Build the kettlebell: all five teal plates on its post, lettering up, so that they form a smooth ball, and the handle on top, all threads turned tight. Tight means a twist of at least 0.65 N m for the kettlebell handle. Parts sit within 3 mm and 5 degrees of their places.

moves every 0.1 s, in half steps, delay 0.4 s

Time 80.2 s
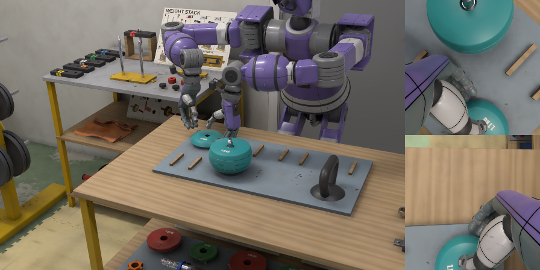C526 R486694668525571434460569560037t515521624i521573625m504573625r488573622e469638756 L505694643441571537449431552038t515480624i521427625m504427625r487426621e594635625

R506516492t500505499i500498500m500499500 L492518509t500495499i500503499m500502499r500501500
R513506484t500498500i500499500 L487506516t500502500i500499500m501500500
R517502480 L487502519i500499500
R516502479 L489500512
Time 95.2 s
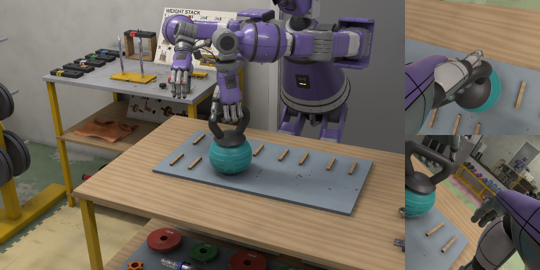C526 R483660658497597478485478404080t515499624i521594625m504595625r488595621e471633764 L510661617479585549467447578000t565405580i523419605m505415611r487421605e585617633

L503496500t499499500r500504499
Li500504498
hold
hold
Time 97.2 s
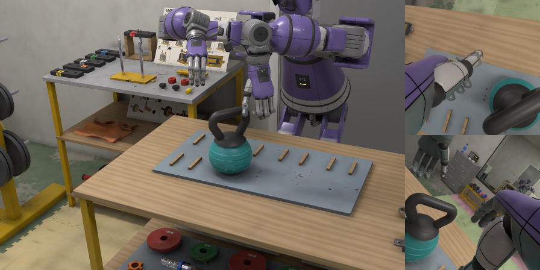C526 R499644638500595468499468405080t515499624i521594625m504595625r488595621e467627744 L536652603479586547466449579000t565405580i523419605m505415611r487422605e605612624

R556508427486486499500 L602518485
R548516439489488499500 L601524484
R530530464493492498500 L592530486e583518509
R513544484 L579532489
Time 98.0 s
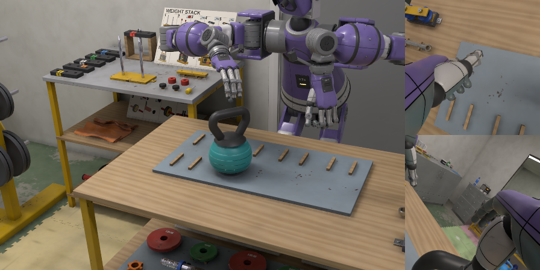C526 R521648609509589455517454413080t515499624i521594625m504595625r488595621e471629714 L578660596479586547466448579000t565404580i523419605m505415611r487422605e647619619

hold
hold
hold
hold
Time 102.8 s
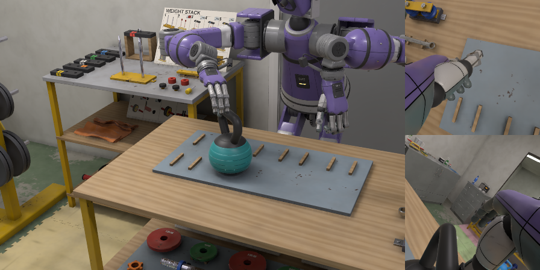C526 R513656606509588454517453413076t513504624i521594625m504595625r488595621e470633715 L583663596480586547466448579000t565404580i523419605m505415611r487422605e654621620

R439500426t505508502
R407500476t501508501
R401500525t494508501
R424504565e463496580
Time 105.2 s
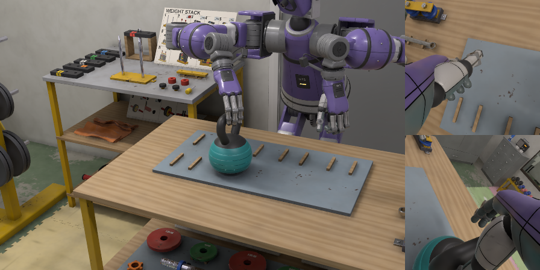C526 R521662609501600498520498402081t517498624i521594625m504595625r488595621e478623699 L584663596480586547466449579000t565404580i523419605m505415611r487422605e654621621

R499500498500518500500t499502500e503486500
R500500497500532500500
R501498494500538500500t500501500
R501500494500542500500
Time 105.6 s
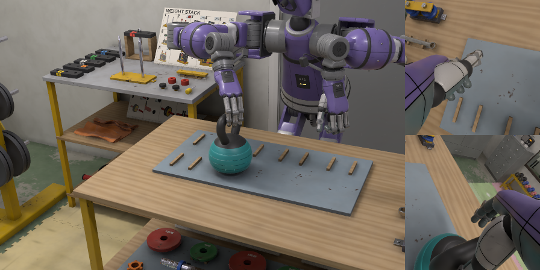C526 R521662609500600500520500402080t516499625i521594625m504595625r488595621e479623697 L584663596480586547466448579000t565404580i523419605m505415611r487422605e654621621

R501500494500542500500
R501500494500540500500t502502500r499499500
R501500494500540500500
R499500496500540500500
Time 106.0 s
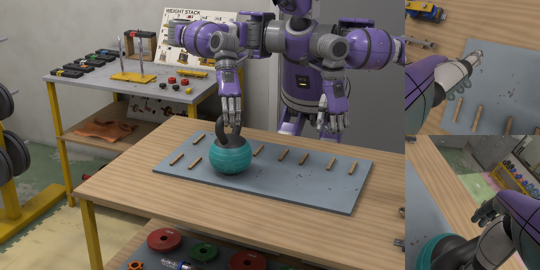C526 R521662608500600500502500400080t514500624i521594625m504595625r488595621e480620697 L584663596480586547466448579000t565404580i523419605m505415611r487422605e654621621

R498498494500542500500t503501500
R498498494501542502500
R499500496501542502500t503501501
R499500496500542500500t503502501
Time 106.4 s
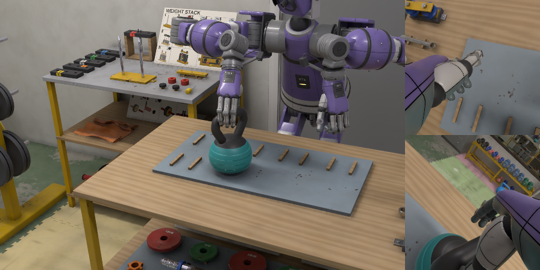C526 R521662607501600500470500405080t514499624i521594625m504595625r487595621e484617692 L584663596480586547466448579000t565404580i523419605m505415611r487422605e654621620

R497500497500540500500
R496500495500540500500r499498501
R496500495501542502500t508504501
R495500497501544502500t510504501r497496501
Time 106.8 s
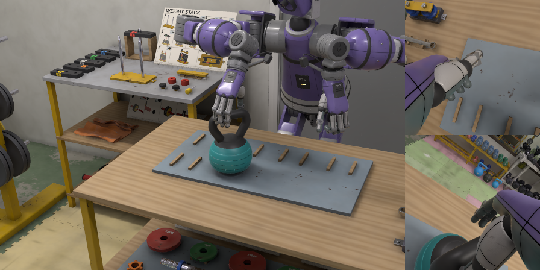C526 R520662606500600500443501418081t513498624i521594625m504595625r488595621e489615687 L584663596480586547466448579000t565404580i523419605m505415611r487422605e654621621

R495500497500546500500t513505501
R494500499500546500500t516506502r494494501
R496500501500538500500t519508502r493494501
R500500500500498500500t523508502r492493501
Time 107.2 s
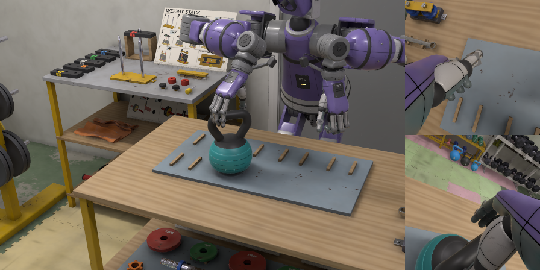C526 R520662606501600500426501433082t507497623i521594625m504595625r491598621e493614683 L584663596480586547466448579000t565404580i523419605m505415611r487422605e654621621

Rt525509502r491492501
Rt523509502r494492500
Rt518510501r494493500
hold
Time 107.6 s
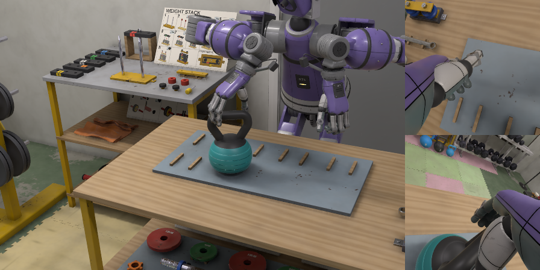C526 R519662605500600500412500453083t504496623i521594625m505595625r493598621e497614679 L584663596480586547466448579000t565404580i523419605m505415611r487422605e654621621

Rt518510501
Rt518509501i500502500m500501500r496495501
R502500499500502500500t519503502i500507500m500507500r496499501
R504498499500496500500t518501501i500504501r496500501
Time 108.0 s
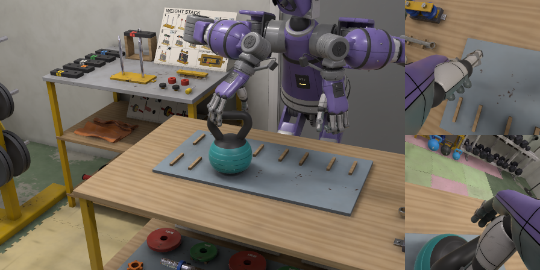C526 R519662605500600500416500446082t514497624i521594625m504595625r488596621e496614681 L584663596480586547466448579000t565404580i523419605m505415611r487422605e654621621

R506498498500486500500t517500500i500503500r496502501
R507494499500478500500t514502500i500502500m500502500r497503501
R507474499498470501500t511501500r497504500
R506448501498464501500t508501499r503504499
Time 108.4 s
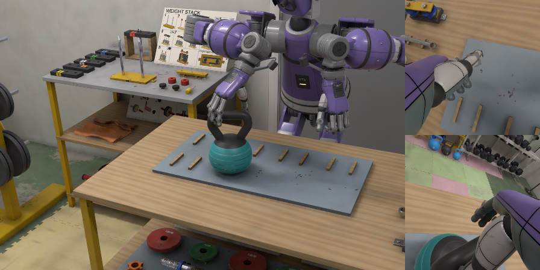C526 R519662606501600500416500445085t516497625i521597625m504597625r487596622e495614681 L584663596480586547466448579000t565404580i523419605m505415611r487422605e654621621

R498432517500462500500t499500500r505503499
R489426540502462499500t490497500
R477440569500466500500t486496500
R468460589500472500500t487498500
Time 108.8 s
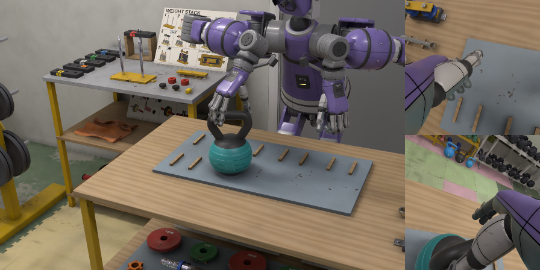C526 R520660606500600500426500433093t530494625i521602625m504602625r482600623e493613684 L584663596480586547466448579000t565404580i523419605m505415611r487422605e654621621

R464476597500476500500t492499500
R462480599502478499500
R468484584502482499500
R477488560502486499500
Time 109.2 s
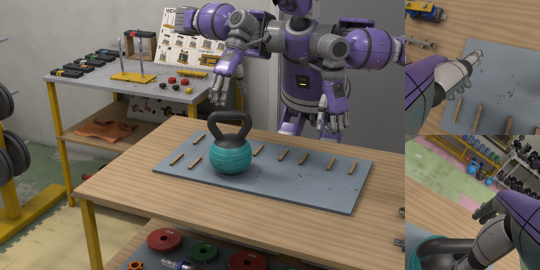C526 R518646613500600500446500416095t523492625i521602625m504602625r487603622e485609694 L584663596480586547466448579000t565404580i523419605m505415611r487422605e654621621

R489496530
R496498511
hold
R500500500
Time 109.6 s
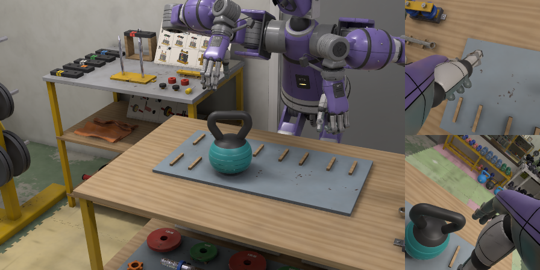C526 R510641634500600499461499408096t516491624i521602625m504602625r487603622e473612716 L584663596480586547466448579000t565404580i523419605m505415611r487422605e654621621

hold
hold
hold
hold
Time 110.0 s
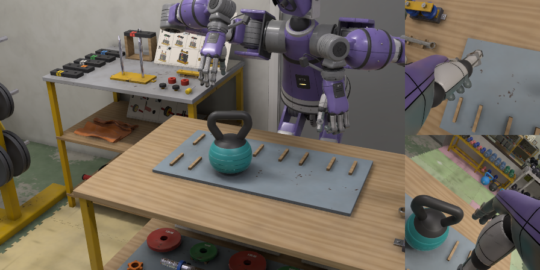C526 R509641636501600500463500407096t516491624i521602625m504602625r487603622e473612718 L584663596480586547466448579000t565404580i523419605m505415611r487422605e654621621

hold
hold
hold
hold
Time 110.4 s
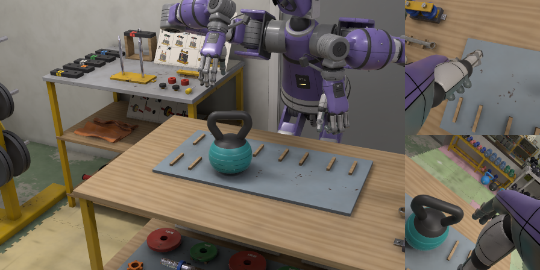C526 R509641637501600500463500407096t516491624i521602625m504602625r487603622e473612718 L584663596480586547466448579000t565404580i523419605m505415611r487422605e654621621

hold
hold
hold
hold
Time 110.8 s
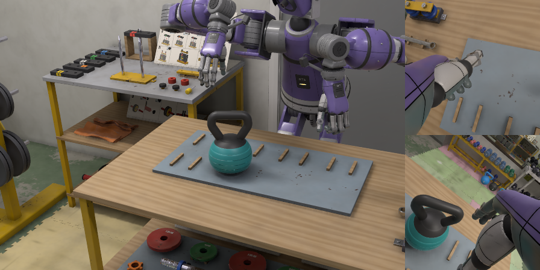C526 R509641637501600500463500407096t516491624i521602625m504602625r487603622e473612718 L584663596480586547466448579000t565404580i523419605m505415611r487422605e654621621

done
